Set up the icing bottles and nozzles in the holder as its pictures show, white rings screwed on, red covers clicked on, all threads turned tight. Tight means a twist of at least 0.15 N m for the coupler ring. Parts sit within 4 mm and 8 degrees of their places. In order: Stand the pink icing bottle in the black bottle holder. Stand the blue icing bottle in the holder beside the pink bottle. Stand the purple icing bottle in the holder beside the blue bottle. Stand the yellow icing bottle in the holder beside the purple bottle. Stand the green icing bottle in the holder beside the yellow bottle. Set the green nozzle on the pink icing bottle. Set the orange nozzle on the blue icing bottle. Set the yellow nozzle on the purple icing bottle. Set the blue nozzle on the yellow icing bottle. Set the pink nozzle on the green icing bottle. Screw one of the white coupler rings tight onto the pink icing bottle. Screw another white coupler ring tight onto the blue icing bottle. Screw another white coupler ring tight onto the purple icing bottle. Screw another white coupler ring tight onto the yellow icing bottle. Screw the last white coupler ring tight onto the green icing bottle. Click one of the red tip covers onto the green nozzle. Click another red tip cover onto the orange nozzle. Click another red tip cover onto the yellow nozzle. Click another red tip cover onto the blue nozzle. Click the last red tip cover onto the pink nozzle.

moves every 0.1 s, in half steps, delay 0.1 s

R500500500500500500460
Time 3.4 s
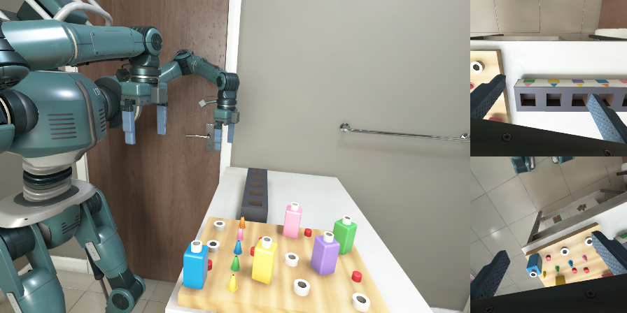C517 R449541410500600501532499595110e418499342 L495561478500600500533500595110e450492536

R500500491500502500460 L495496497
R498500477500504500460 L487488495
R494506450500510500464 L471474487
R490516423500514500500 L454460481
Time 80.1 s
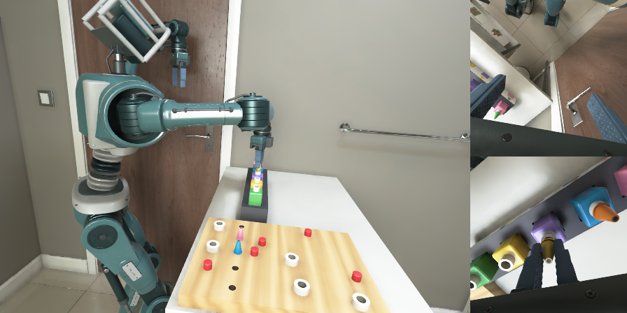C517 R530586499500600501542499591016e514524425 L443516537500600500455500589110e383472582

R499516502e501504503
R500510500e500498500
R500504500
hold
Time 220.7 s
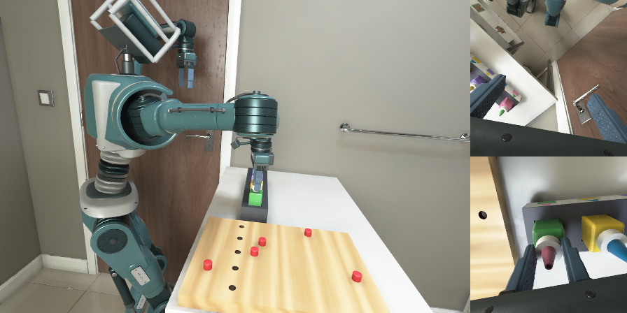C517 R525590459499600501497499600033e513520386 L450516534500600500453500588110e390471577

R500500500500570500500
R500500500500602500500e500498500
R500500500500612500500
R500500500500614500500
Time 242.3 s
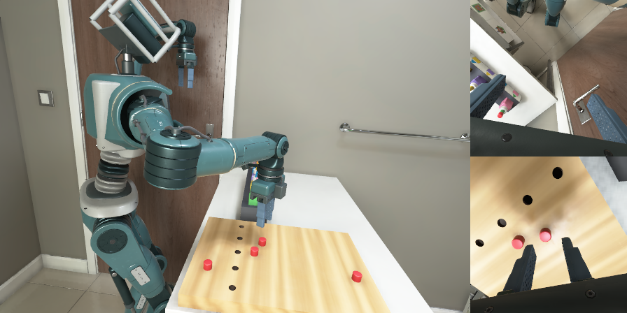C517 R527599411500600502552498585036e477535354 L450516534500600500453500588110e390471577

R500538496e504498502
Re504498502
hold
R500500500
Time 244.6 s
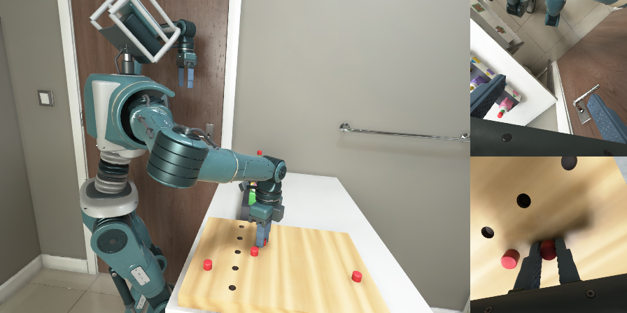C517 R527610410500600501552499585020e480534355 L450516534500600500453500588110e390471577

R501428512
R500406522
R501400541
R505406561500500500500
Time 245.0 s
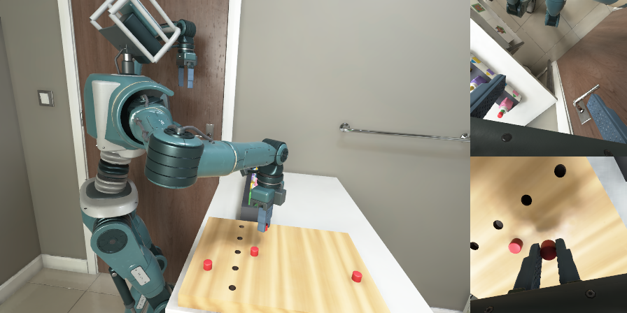C517 R527594413500600502552499585020e480534355 L450516534500600500453500588110e390471577

R506422584
R505444599
R506464611e584450563
R506480615501500498500e582446573
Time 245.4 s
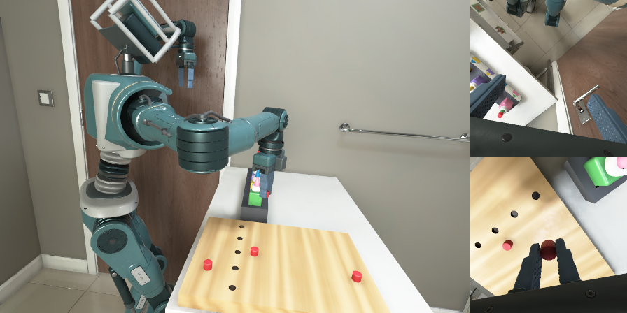C517 R528579431499600501552499586020e496526366 L450516534500600500453500588110e390471577

R508486616
R505490617
R505490617
R507490618
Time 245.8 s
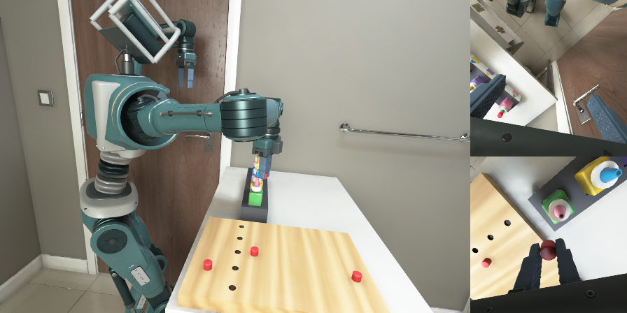C517 R529576453500600500552500585020e509518380 L450516534500600500453500588110e390471577

R505490617
R504490619e537472611
R505490617
R506490615
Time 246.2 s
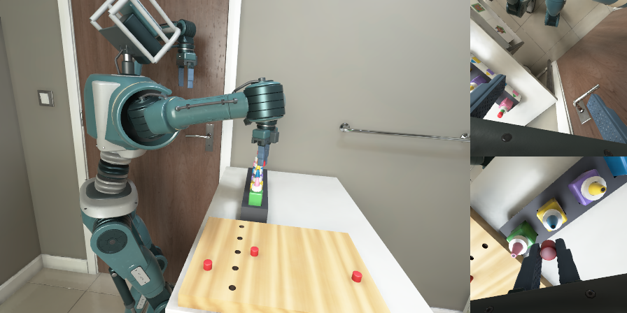C517 R530574481500600500552500585020e520511409 L450516534500600500453500588110e390471577

R506494615
R505496617
R505506613
R505516604
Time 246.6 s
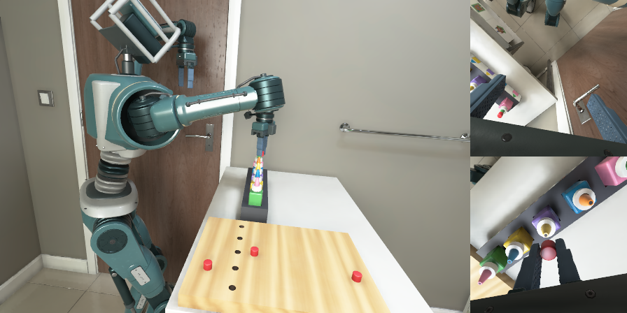C517 R531573505499600501552500585020e522512434 L450516534500600500453500588110e390471577

R506526573
R504530540
R503520513
hold
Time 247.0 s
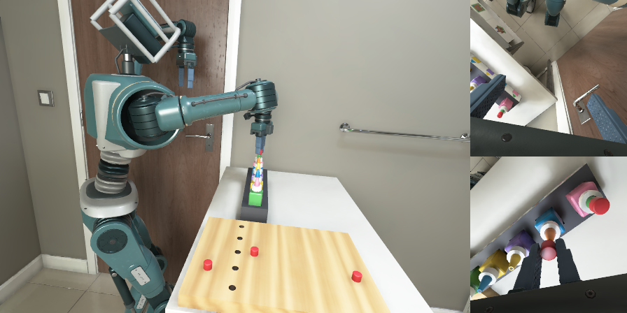C517 R531577519500600501552500585020e521515444 L450516534500600500453500588110e390471577

R501500498
hold
R501502498
R501510498
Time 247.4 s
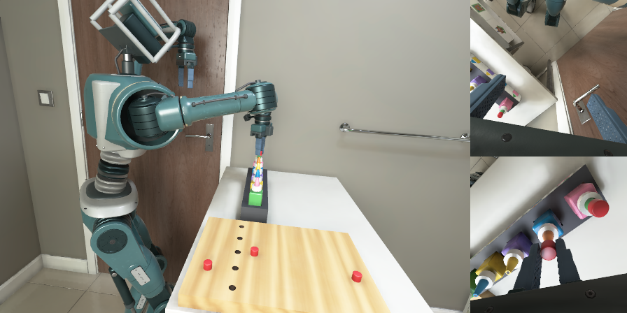C517 R532578519500600501552499585020e521515444 L450516534500600500453500588110e390471577

R501518498499500502500
R501522498
R501522498
R500522500
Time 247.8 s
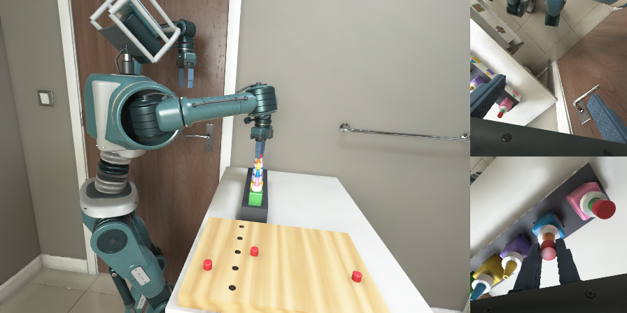C517 R532582519499600501552500585020e521517445 L450516534500600500453500588110e390471577

R500520500e501506503
R500522500e500504504
R500528500
R501528498
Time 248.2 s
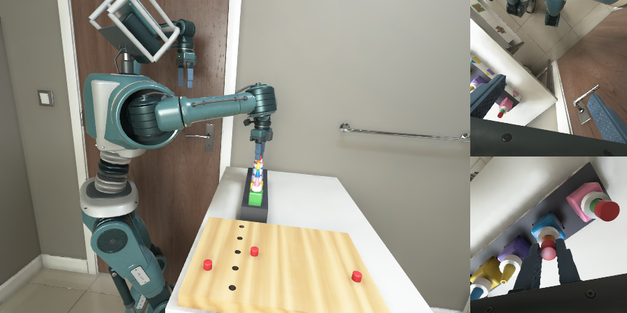C517 R532583519500600501552499585020e521517445 L450516533500600500453500588110e390471577

R501532498
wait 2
R501524498
R501514498
R501506498
R501498498
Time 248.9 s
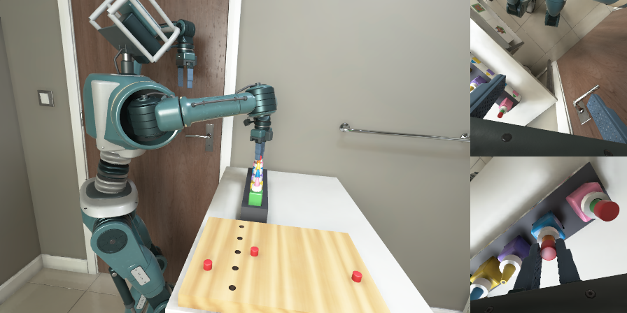C517 R532583519499600501552499585020e521517445 L450516534500600500453500588110e390471577

R500492500
R500488500
R500488500
hold
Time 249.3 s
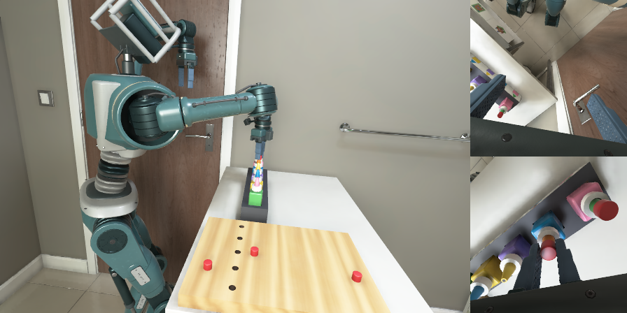C517 R532582519499600501552500585020e521517445 L450516534500600500453500588110e390471577

hold
hold
R500504500
R500510500
R500510500
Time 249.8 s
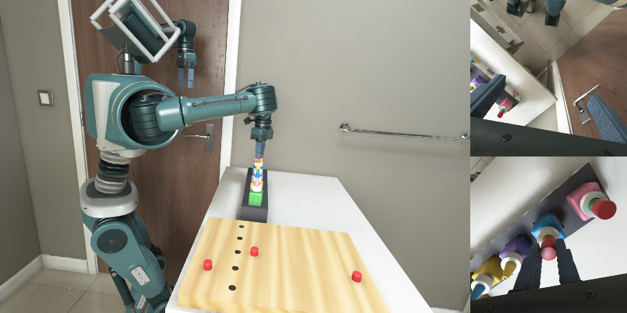C517 R532582519499600501552500585020e521517445 L450516534500600500453500588110e390471577

hold
R500498500
hold
R500500500500500500513
hold
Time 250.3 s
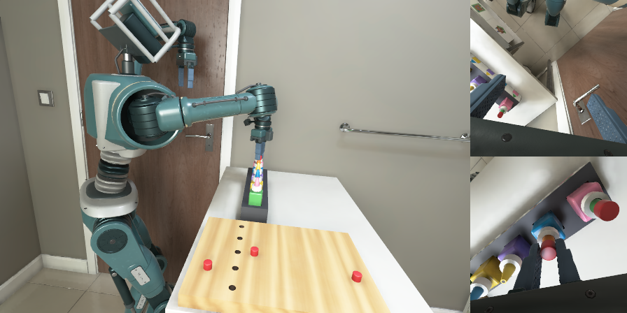C517 R532583519499600501552500585020e521517445 L450516534500600500453500588110e390471577

hold
hold
R500498500
R500482500
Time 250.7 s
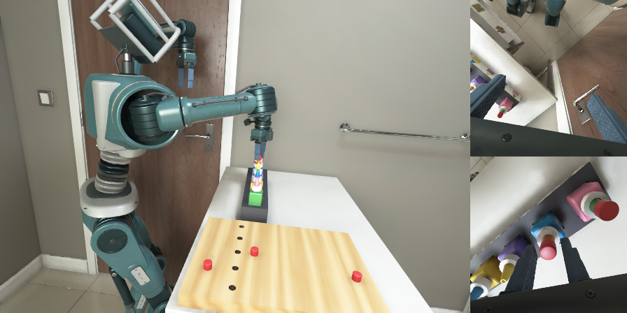C517 R532583519499600501552500585033e521517445 L450516534500600500453500588110e390471577

R500462496
R498440474
R494430450
R494446420
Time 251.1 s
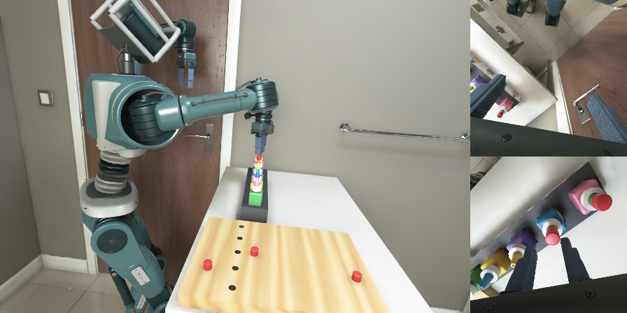C517 R531572514499600501552499585033e521512439 L450516534500600500453500588110e390471577

R492474397500500500503e503478398
R491498385
R488510384
R488518384
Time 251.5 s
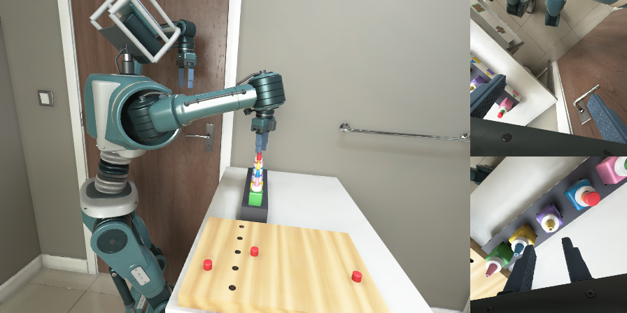C517 R529569491500600501552499585036e521509415 L450516534500600500453500588110e390471577

R490522385
R490522385
R490520385e461524392
R488520384e451528394
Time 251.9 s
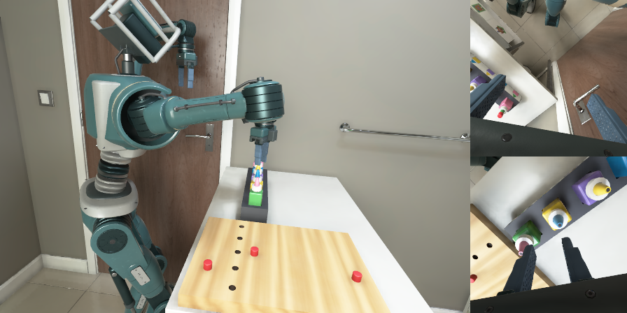C517 R527574466500600502552499585036e515514392 L450516534500600500453500588110e390471577

R489520386e441530396
R490522385
R490520385
R488520384
